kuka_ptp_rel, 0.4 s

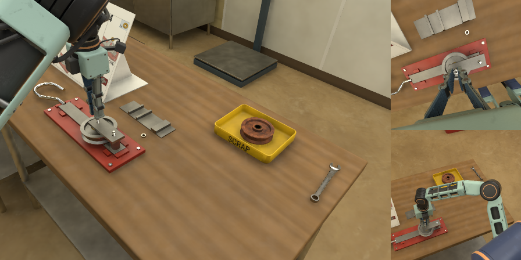R joints 11 46 63 96 -45 66 -112, 468 266 105, 0 0 -100, -6 -100 0, 12. Torso joints 375. Base. Camera 129 -385 619, 58 51 -63, 69 -72 6

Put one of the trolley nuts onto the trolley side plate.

PTP_REL {A1 -0.53, A2 0.73, A3 -0.87, A4 0.41, A5 -0.72, A6 -1.08, A7 0.50}
GRIP(0.0)
